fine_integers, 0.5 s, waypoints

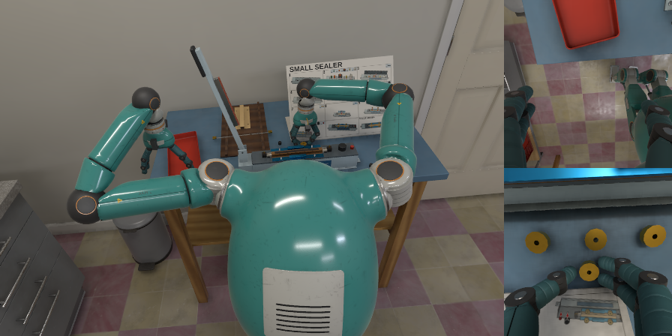R 506 -28 21, -1 1 -100, -14 99 2, 25, tips 0 -23 145, 12 20 147, -12 19 147. L 183 404 173, 0 0 -100, 0 -100 0, 126, tips 0 75 145, 12 -74 147, -12 -74 147. Base. Camera -554 28 826, 74 11 -66, 8 -99 -8
50556,-2759,2105,2180,-31262,-241,2532,0,-2254,14548,1151,2038,14668,-1152,1939,14652,18343,40378,17335,31412,6,-8,12610,0,7512,14545,1152,-7404,14655,-1152,-7405,14655,0,0,0

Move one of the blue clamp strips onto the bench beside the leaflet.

41468,-2322,11815,10834,-29445,-260,2518,0,-2154,14548,1152,1963,14669,-1151,2039,14652,18320,40398,17361,31412,6,-4,12610,0,7513,14545,1151,-7404,14655,-1151,-7405,14655,-1,21,1
